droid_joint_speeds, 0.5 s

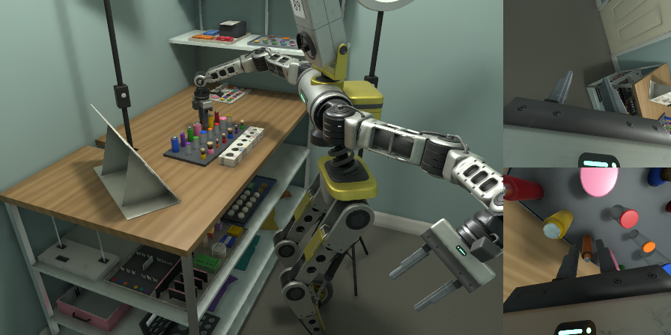R joints 95 64 -118 62 -76 70 -32, 468 -525 858, 0 0 -100, -46 89 0, 31. L joints 84 129 -74 50 129 -88 -37, 63 757 1089, 71 4 -70, 45 -80 41, 50. Torso joints 404. Base. Camera 360 1239 1606, -6 -87 -49, -100 7 0

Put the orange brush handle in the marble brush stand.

[0.00, 0.00, 0.00, 0.00, 0.00, 0.00, 0.00, 1.00, 0.00, 0.00, 0.00, 0.00, 0.00, 0.00, 0.00, 0.54, 0.000, 0.000, 0.000, 0.000]
